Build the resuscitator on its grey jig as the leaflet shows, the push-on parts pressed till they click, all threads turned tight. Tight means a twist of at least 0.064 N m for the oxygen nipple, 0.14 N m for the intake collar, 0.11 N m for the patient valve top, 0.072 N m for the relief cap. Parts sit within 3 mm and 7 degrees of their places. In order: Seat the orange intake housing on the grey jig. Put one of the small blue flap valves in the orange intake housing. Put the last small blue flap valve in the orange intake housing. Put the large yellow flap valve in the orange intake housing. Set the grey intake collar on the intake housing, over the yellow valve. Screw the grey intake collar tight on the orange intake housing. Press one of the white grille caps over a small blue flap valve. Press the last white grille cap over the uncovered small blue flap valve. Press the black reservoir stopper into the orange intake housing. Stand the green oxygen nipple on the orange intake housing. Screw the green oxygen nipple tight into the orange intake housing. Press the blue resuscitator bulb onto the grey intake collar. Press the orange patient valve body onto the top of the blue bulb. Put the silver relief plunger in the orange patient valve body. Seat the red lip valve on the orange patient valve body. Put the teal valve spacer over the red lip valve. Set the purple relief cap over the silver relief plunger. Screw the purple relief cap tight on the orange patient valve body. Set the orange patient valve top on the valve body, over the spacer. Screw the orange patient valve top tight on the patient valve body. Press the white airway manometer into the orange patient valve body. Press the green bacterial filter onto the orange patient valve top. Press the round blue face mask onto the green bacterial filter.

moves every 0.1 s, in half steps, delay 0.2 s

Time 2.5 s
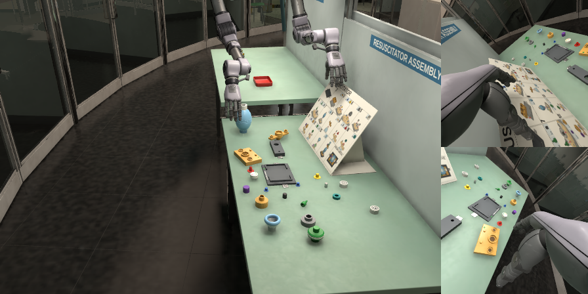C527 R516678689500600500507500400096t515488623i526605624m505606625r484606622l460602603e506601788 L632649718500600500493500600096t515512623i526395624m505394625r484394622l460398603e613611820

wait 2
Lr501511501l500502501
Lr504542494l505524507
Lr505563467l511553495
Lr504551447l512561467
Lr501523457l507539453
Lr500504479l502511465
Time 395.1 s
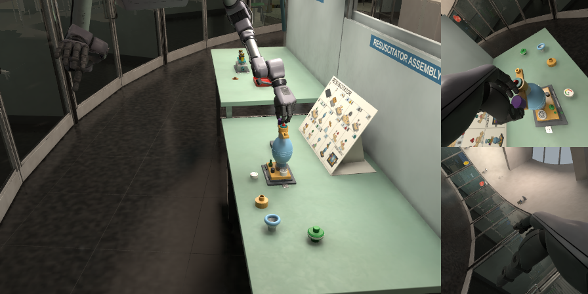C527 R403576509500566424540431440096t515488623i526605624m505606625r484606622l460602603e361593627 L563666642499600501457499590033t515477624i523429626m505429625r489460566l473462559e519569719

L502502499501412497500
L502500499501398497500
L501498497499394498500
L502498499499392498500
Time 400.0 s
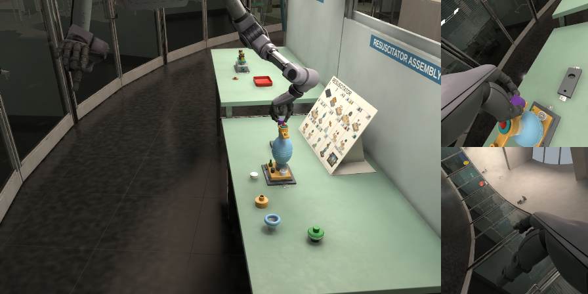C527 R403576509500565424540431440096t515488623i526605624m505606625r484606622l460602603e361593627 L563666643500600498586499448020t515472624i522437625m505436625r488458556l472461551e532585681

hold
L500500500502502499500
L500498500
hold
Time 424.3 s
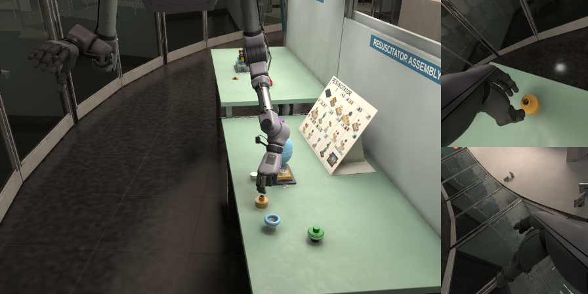C527 R389576505475565429518431430096t515488623i526605624m505606625r484606622l460602603e387593630 L539708572500600500543500590039t515480624i523426625m505426625r489460566l473462559e533595641

hold
hold
hold
hold
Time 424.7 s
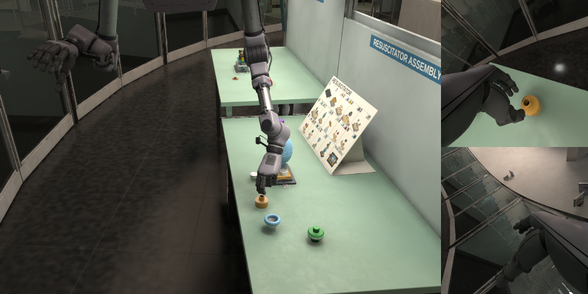C527 R388576505475566429518431430096t515488623i526605624m505606625r484606622l460602603e388593630 L539708573500600500543500590039t515480624i523426625m505426625r489460566l473462559e534595639

L499508498
L498518497
L497518495
L498514497500502500500
hold
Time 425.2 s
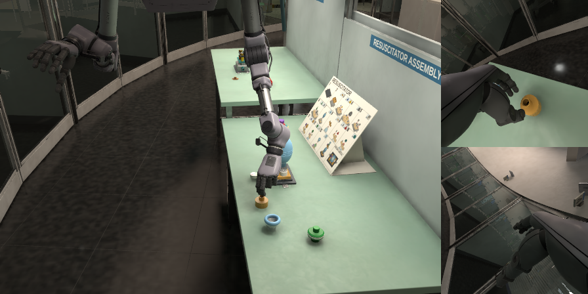C527 R388576505475566429518431430096t515488623i526605624m505606625r484606622l460602603e388593630 L539710572500600500543500590039t515480624i523426625m505426625r489460566l473462559e534596637

L500502500
hold
hold
hold
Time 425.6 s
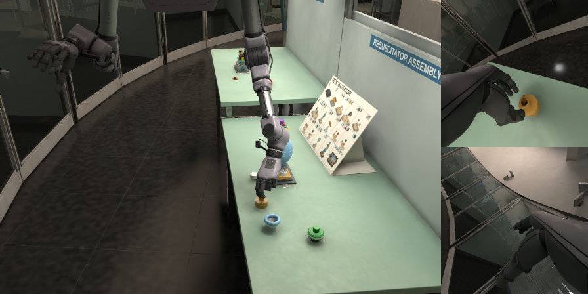C527 R388576505475566429518431430096t515488623i526605624m505606625r484606622l460602603e388593630 L539712572500600500544500590039t515480624i523426625m505426625r489460566l473462559e534596635

hold
L498500501
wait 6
L494512502t500498501i500502501m500504500
L490524504t500496501i500504501m500505500
L490526504i500505500m500505500
L495522503t500494500i499507500m500505500
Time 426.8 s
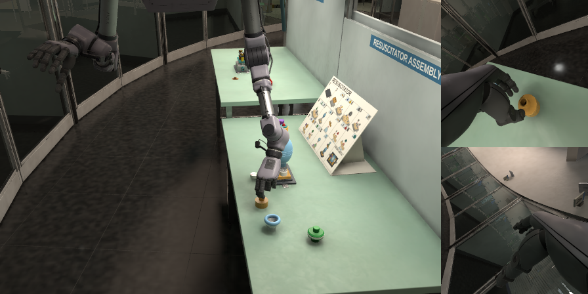C527 R388576505475566429518431430096t515488623i526605624m505606625r484606622l460602603e388593630 L538713572500600500544500590038t515480624i523427625m505427625r489460566l473462559e534596634

L497516502t500494500i499507500m500505500
L500510500t500494500i499506500m500505500
Lt500494500i499507500m500506500
Lt499495500i499507500m500506500
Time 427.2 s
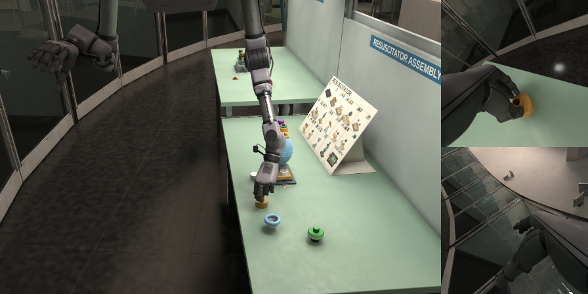C527 R388576505475565429518431430096t515488623i526605624m505606625r484606622l460602603e388593630 L536717573500600500544500590025t515474625i522434626m505434626r489460566l473462559e534597628

Lt499499500i500502500m500506500
Lt500496499i500504499m500501499
Lt502487496i499507497m500504497r500500499l500500499
Lt502478493i499510496m500507496r500500497l500500497
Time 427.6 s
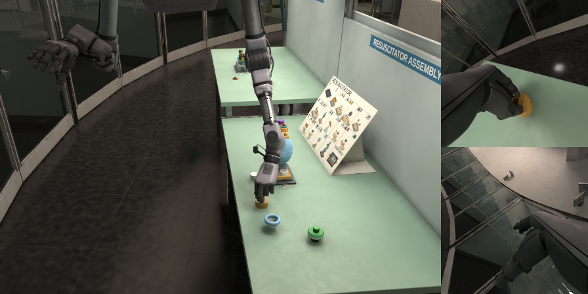C527 R388576505475566429518431430096t515488623i526605624m505606625r484606622l460602603e388593630 L537718573500600500544500590016t515471625i522439626m505440626r489460566l473462559e535597627

Lt503477492i499512496m500509496
Lr500500497
Lm500509496r500500497l500500498
Li499513495m500510496l500500498
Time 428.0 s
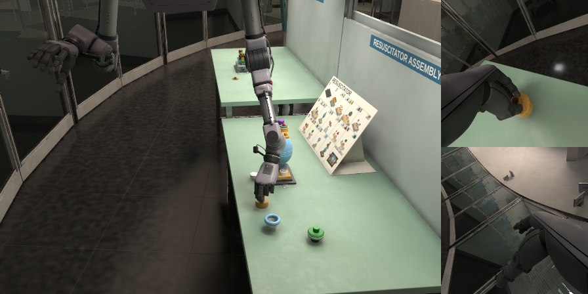C527 R388576505475566429518431430096t515488623i526605624m505606625r484606622l460602603e388593630 L537718573500600500544500590014t515469624i522440626m505440625r489460564l473462557e535597627

Lt502478492r500500497l500500498
Li499514495r500499497l500499498
Lt503477491l500499498
Lm500510495r500499497l500499498
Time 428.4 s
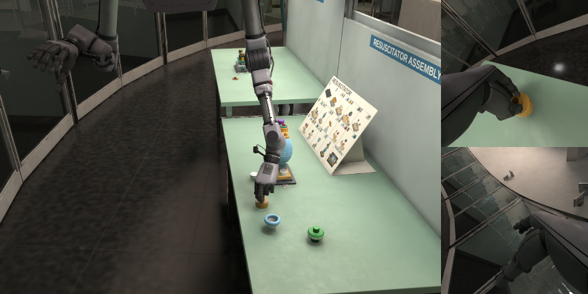C527 R388576505475566429518431430096t515488623i526605624m505606625r484606622l460602603e388593630 L537718573500600500544500590013t515468624i522440626m505440625r489460560l473462555e535597626

L500498500
L500494500
L498480501500498500500r500499499l500499499
L498466501500494500500
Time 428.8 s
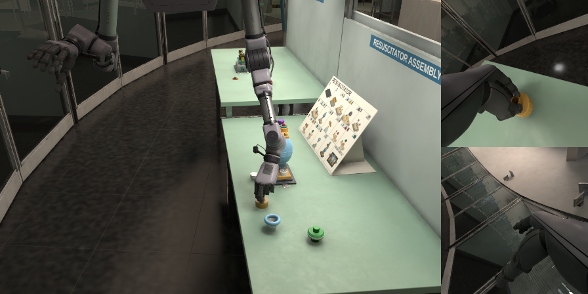C527 R388576505475566429518431430096t515488623i526605624m505606625r484606622l460602603e388593630 L537718573500600500544500590013t515468624i522440626m505440625r488459557l473461552e535597627

L501458502500484500500
L506454501500474500500
L509448504500468500500
L512444504500464500500
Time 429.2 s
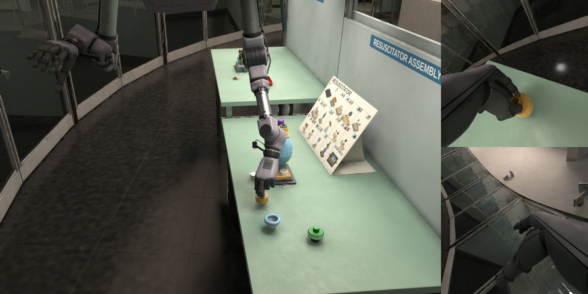C527 R388576505475566429518431430096t515488623i526605624m505606625r484606622l460602603e388593630 L537711573500600500538500592013t515468624i522440626m505440625r488458556l472460551e532596637

L514444503500462500500
L517442504499462498500
L518442505499462498500
L519442504500462500500
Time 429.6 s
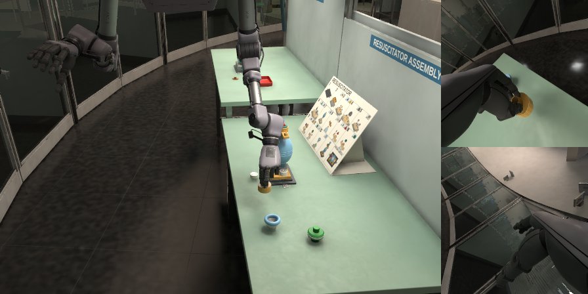C527 R388576505475566429518431430096t515488623i526605624m505606625r484606622l460602603e388593630 L539699574500600501513499599013t515468624i522440626m505440625r488458556l472460551e526593650

L518444503500462500500
L519446504499462498500
L519444507499462498500
L520444506500462500500
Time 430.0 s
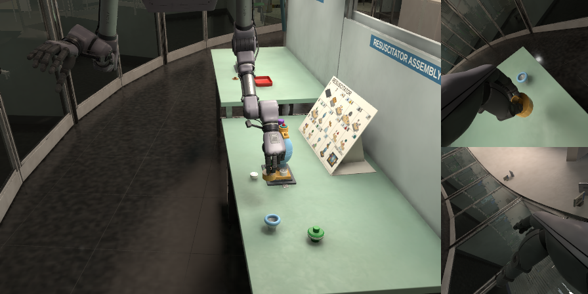C527 R388576505475566429518431430096t515488623i526605624m505606625r484606622l460602603e388593630 L543686574500600501485499599013t515468624i522440626m505440625r488458556l472460551e522589659

L520446506500462500500
L520444506500462500500
L518448505500464500500
L518450503499466498500
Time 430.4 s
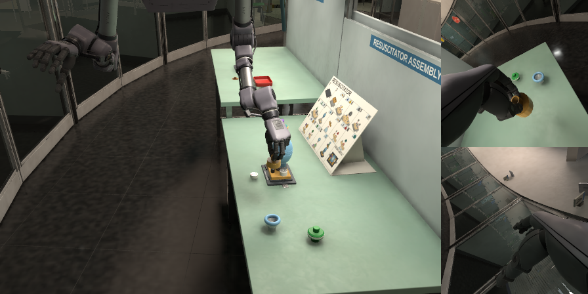C527 R388576505475566429518431430096t515488623i526605624m505606625r484606622l460602603e388593630 L548673576500600500457500590013t515468624i522440626m505440625r488458556l472460551e521585666

L515456505500472500500
L512464504500476500500
L510470501500480500500
L506478501500486500500
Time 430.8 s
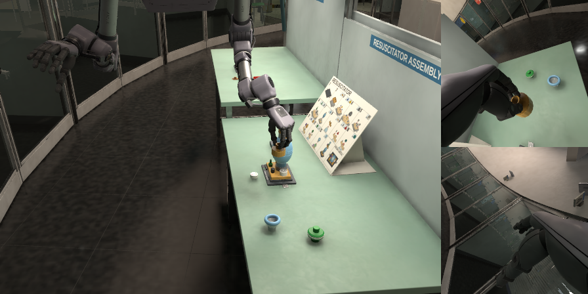C527 R388576505475566429518431430096t515488623i526605624m505606625r484606622l460602603e388593630 L552662577500600500436500577013t515468624i522440626m505440625r488458556l472460551e520583669

L503488501502492499500
hold
hold
hold
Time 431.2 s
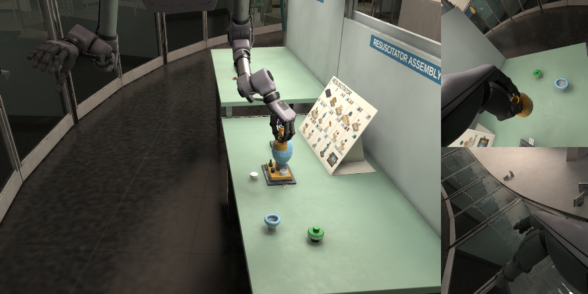C527 R388576505475566429518431430096t515488623i526605624m505606625r484606622l460602603e388593630 L553657577500600500427500569013t515468624i522440626m505440625r488458556l472460551e518582669

B499499501
B497497510
B493494525
B489490541
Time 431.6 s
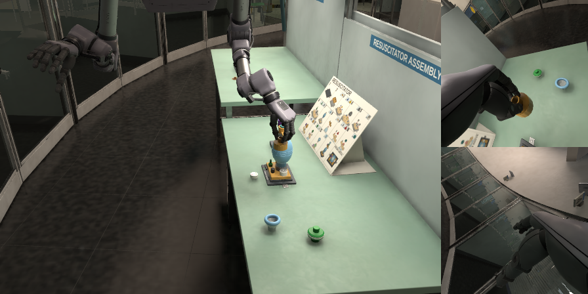C527 R388576505475565429518431430096t515488623i526605624m505606625r484606622l460602603e388593630 L553657578500600500427500568013t515468624i522440626m505440625r488458556l472460551e518582669

B486486555
B484483563
L500500500 B483483565
B484484562
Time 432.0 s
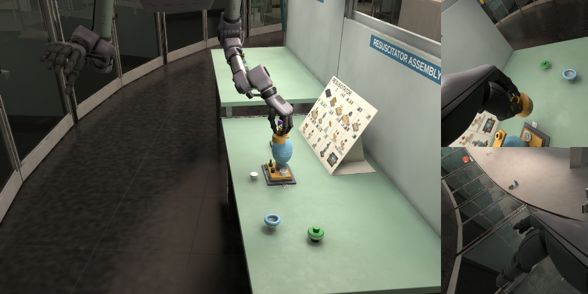C527 R400576501485565426528431433096t515488623i526605624m505606625r484606622l460602603e383593625 L553657595500600500418500558013t515468624i522440626m505440625r488458556l472460551e508582679

B487487552
B490490539
B494495522
hold
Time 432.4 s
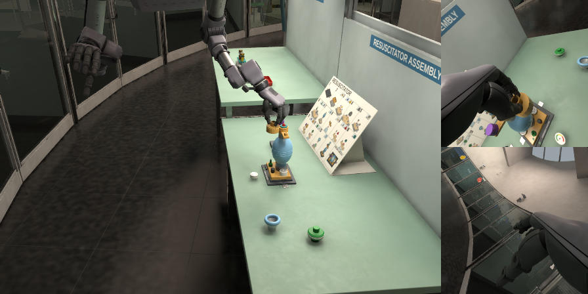C527 R415576497498566424539431439096t515488623i526605624m505606625r484606622l460602603e377593616 L550657617500600500410500543013t515468624i522440626m505440625r488458556l472460551e490582692

hold
hold
hold
hold
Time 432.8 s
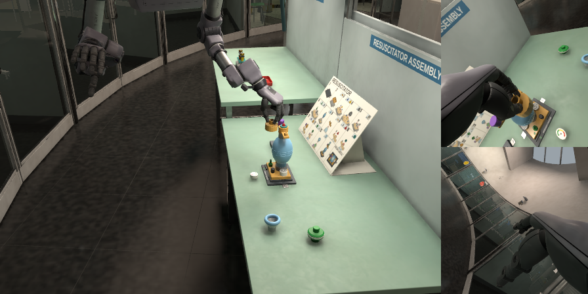C527 R418576497500565424540431440096t515488623i526605624m505606625r484606622l460602603e376593614 L549657619500600500409500541013t515468624i522440626m505440625r488458556l472460551e486582695

L504498502500494500500
L506498506500486500500t502478492i499515494m500510496r500499500l500499499
L509498506500480500500
L512496507500476500500
L514494508500470500500
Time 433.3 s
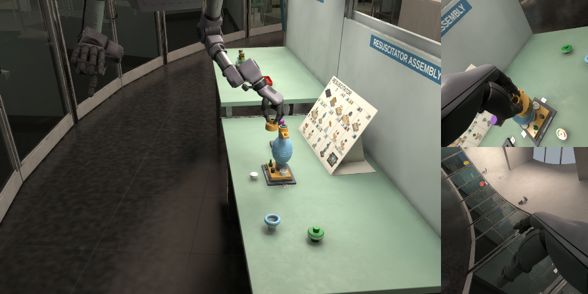C527 R418576497500566424540431440096t515488623i526605624m505606625r484606622l460602603e376593614 L550657620500600500407500536013t515468624i522440626m505440625r488457556l472460551e486583694

L514494510500466500500
L514494510500466500500
L515494509502466499500
L515492509502464499500
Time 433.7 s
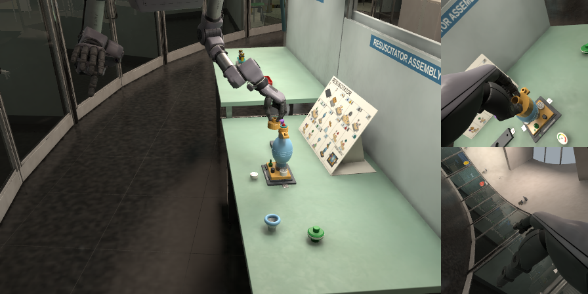C527 R418576497500565424540431440096t515488623i526605624m505606625r484606622l460602603e376593614 L553656622500600500401500515013t515468624i522440626m505440625r488457556l472459551e486584692

L514494510500464500500
L515494509500466500500
L516494511500466500500
L516494511502466499500
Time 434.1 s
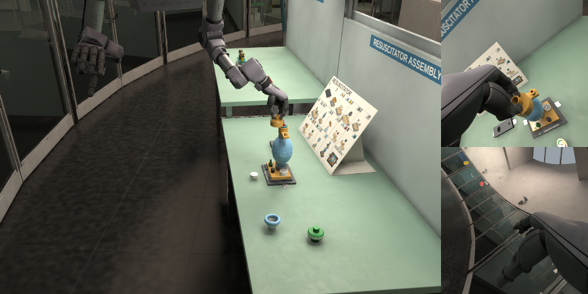C527 R418576497500565424540431440096t515488623i526605624m505606625r484606622l460602603e376593614 L556654624500600500401500488013t515468624i522440626m505440625r488457556l472459551e488587688

L516494511502464499500
L515496509500464500500
L516498511501466502500
L516500511501468502500
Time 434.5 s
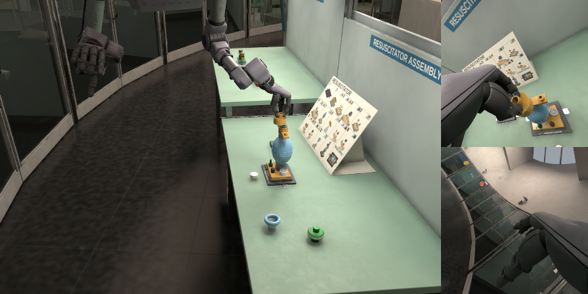C527 R418576497500566424540431440096t515488623i526605624m505606625r484606622l460602603e376593614 L559653627500600500407500462013t515468624i522440626m505440625r488457556l472459551e492589685

L514504510500466500500
L509510506502470499500
L507512503502474499500
L504510502500480500500
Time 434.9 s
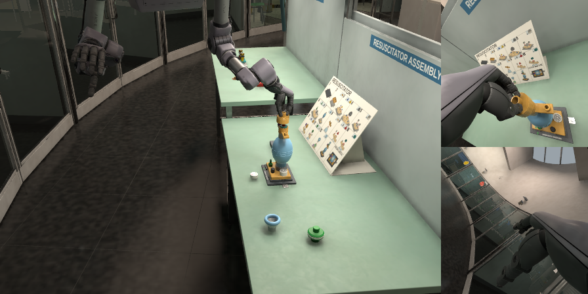C527 R418576497500566424540431440096t515488623i526605624m505606625r484606622l460602603e376593614 L563653629500600500420499439013t515468624i522440626m505440625r488457556l472459551e498592681

L501508502500484500500
L500510500501488502500
L500510500501492502500
hold
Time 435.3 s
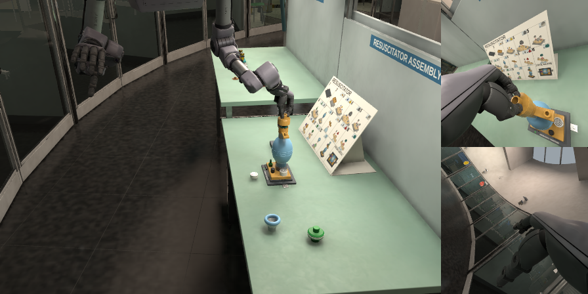C527 R418576497500566424540431440096t515488623i526605624m505606625r484606622l460602603e376593614 L564656630500600500432500427013t515468624i522440626m505440625r488457556l472459551e501593678

hold
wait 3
L501500497
hold
hold
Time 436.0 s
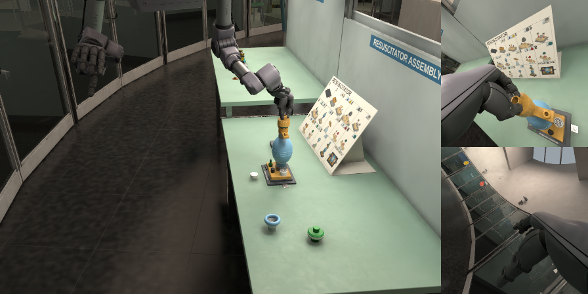C527 R418576497500566424540431440096t515488623i526605624m505606625r484606622l460602603e376593614 L564657630499600500434500425013t515468624i522440626m505440625r488457556l472459551e502594677

Lt504477492m500510495
hold
hold
hold
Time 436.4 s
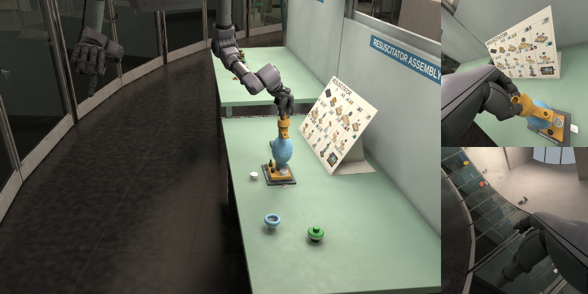C527 R418576497500566424540431440096t515488623i526605624m505606625r484606622l460602603e376593614 L564657629499600500434500425013t515468624i522440626m505440625r488457556l472459551e502594676

hold
hold
L499504503
L499510503
L501510502
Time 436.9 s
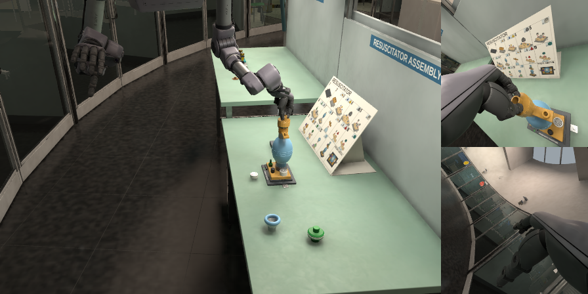C527 R418576497500566424540431440096t515488623i526605624m505606625r484606622l460602603e376593614 L564657629499600500434500425013t516469624i522440626m505441625r488457556l472459551e502594676

L500508500
L500508500t502477492m500509496
L500510500
L500510500
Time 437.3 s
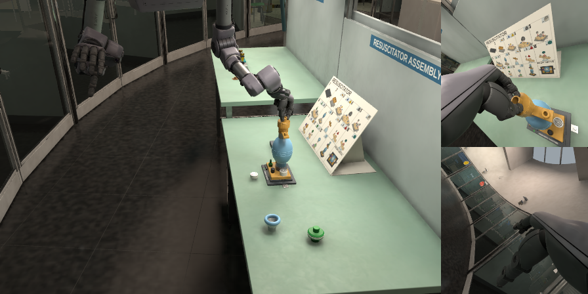C527 R418576497500566424540431440096t515488623i526605624m505606625r484606622l460602603e376593614 L564659630499600500434500425013t516469624i522440626m505441625r488457556l472459551e502594676

L500510500
hold
hold
hold
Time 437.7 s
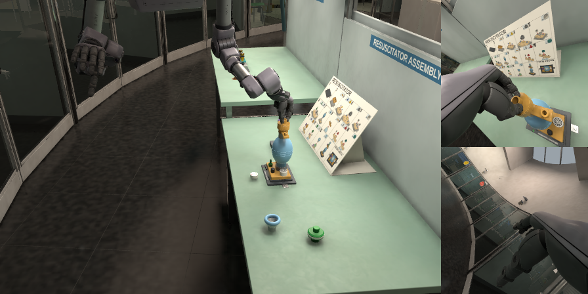C527 R418576497500566424540431440096t515488623i526605624m505606625r484606622l460602603e376593614 L564661630499600500434500425013t516469624i522440625m505441625r488457556l472459551e502594676

L498500501499506498500
L498500501499514498500
L498500501500526500500
L500500500500540500500
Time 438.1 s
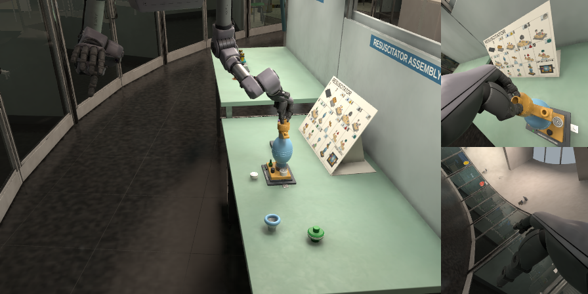C527 R418576497500565424540431440096t515488623i526605624m505606625r484606622l460602603e376593614 L564661630500600500433500426013t516469624i522441625m505441625r488457556l472459551e501594676

L500500500500568500500
L500500500500594500500
L498500501500604500500
L498500501498608501500
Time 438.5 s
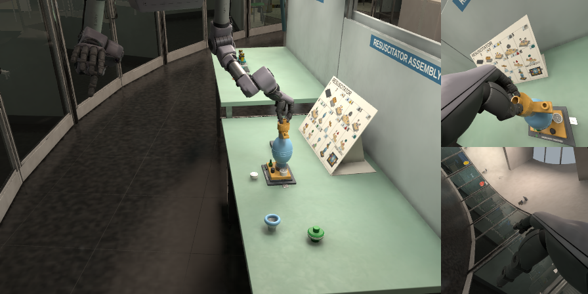C527 R418576497500566424540431440096t515488623i526605624m505606625r484606622l460602603e376593614 L564661629500600500412500452013t516469624i522441625m505441625r488457556l472459551e498591683

L498500501498608501500
L498500501498606501500
L498500501498600501500
L499500503498596501500
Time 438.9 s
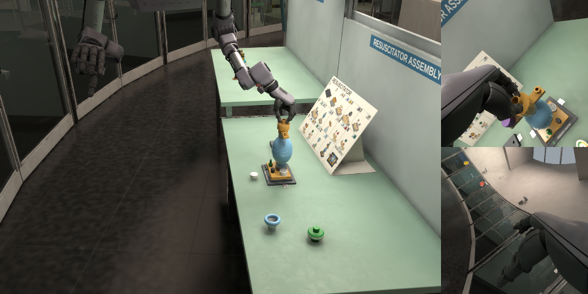C527 R418576497500566425540431440096t515488623i526605624m505606625r484606622l460602603e375593614 L563661630500600501405500530013t516469624i522440625m505441625r488457556l472459551e503580701

L499500503498588501500
L501500502498582501500
L501500502500576500500
L501500502501574502500
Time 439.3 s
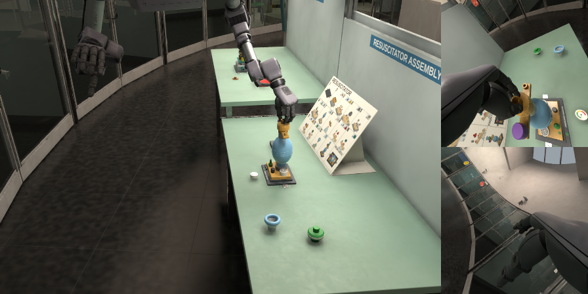C527 R418576497500566424540431440096t515488623i526605624m505606625r484606622l460602603e376593614 L563661630500600500449500586013t516469624i522440625m505441625r488457556l472459551e519570711

L501502502501574502500
L501502502501576502500
L499500503501580502500
L501500502501586502500t501477492m500508497
